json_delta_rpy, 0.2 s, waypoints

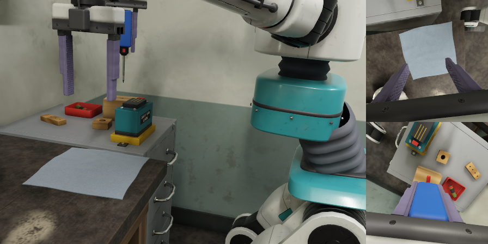R 571 -46 236, 0 1 -100, 85 53 0, 42. L 425 302 178, 0 0 -100, -99 -17 0, 84. Base. Camera -1 836 329, 36 -89 -29, -92 -40 7

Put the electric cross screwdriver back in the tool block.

{"right": {"position": {"x": 14.8, "y": -15.1, "z": 1.8}, "rotation": {"roll": -0.1, "pitch": -0.2, "yaw": -8.1}, "grip": 0.25}, "left": {"position": {"x": -0.3, "y": 0.0, "z": 0.1}}}
